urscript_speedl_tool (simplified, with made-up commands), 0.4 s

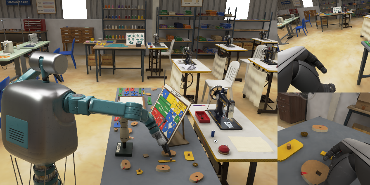R 188 830 1293, 47 88 5, 14 -1 -99, 47, tips 15 4 124, 15 89 126, 6 44 75. L -633 571 1926, 52 82 23, 35 3 -94, 18, tips 15 -24 124, 15 -70 125, 7 -43 74. Base. Camera 854, 0 33 94, 100 -1 0

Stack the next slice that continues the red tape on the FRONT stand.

right: speedl(in_tool([-0.008, 0.000, 0.016, 0.00, 0.00, 0.00]), a=5)
right: rq_move(130)
right: set_thumb([0.000, 0.004, 0.000])
right: set_index([0.000, 0.000, 0.000])
right: set_middle([0.000, 0.000, 0.000])
left: speedl(in_tool([0.000, 0.000, 0.000, 0.00, 0.00, 0.00]), a=5)
left: rq_move(208)
left: set_thumb([0.000, 0.000, 0.000])
left: set_index([0.000, 0.000, 0.000])
left: set_middle([0.000, 0.000, 0.000])
set_base([0.000, 0.000, 0.000])
